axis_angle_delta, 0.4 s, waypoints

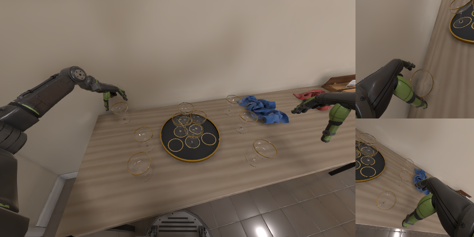R 361 -416 269, 0 0 -100, 100 1 0, 96, tips 15 -12 123, 21 106 124, 4 106 125, -13 107 122, -28 104 102. L 631 343 135, 0 1 -100, -83 56 1, 96, tips 15 12 123, 24 -105 125, 6 -105 126, -10 -40 66, -22 -39 59. Base. Head 0 45. Camera 103 0 547, 71 0 -71, 0 -100 0

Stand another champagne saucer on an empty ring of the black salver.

right position: 0.0 0.0 0.0
left position: -0.1 -0.4 -3.2; thumb: 0.0 0.0 0.1; index: 0.0 0.0 0.0; middle: 0.0 0.0 0.0; ring: 0.0 0.0 0.0; little: 0.0 0.0 0.0
